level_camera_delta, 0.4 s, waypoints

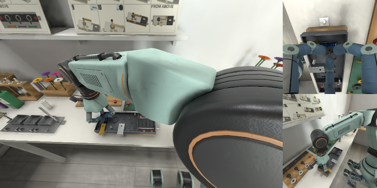R -184 398 244, -1 100 0, 57 0 82, 19, tips 0 -18 132, 15 8 132, -15 9 132. Base. Head 3 45. Camera 468, 0 71 70, 100 0 0

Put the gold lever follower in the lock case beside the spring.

R500496500500500500501t500499500i500500500m499500500 B500500500
